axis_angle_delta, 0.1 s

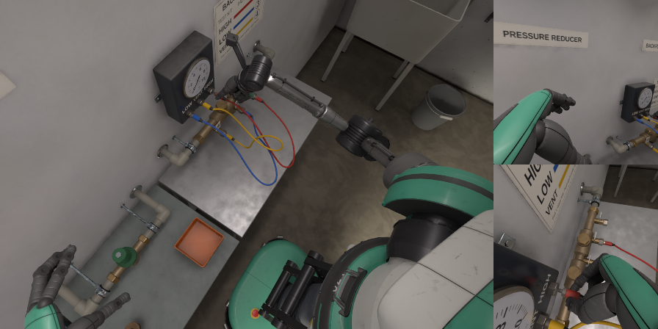R 593 -313 294, 54 43 -72, 1 -86 -51, 1, tips 15 36 124, 16 59 125, 7 45 63, -10 42 56, -22 42 51. L 457 223 489, 21 -73 -65, -91 9 -40, 96, tips 15 12 123, 21 -106 124, 4 -106 125, -13 -107 122, -28 -104 102. Base. Camera 273 119 990, 17 -37 -91, -83 -55 7

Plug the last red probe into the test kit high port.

right position: 0.2 0.0 0.0; rotation: 0.22 -0.81 0.54 0.2; gripper: 0.2; thumb: 0.0 -0.1 0.0; index: 0.0 0.1 0.0; middle: 0.0 0.0 0.0; ring: 0.0 0.0 0.0; little: 0.1 -0.1 0.1
left position: 0.1 0.0 -0.1
base: 0.0 0.0 0.0
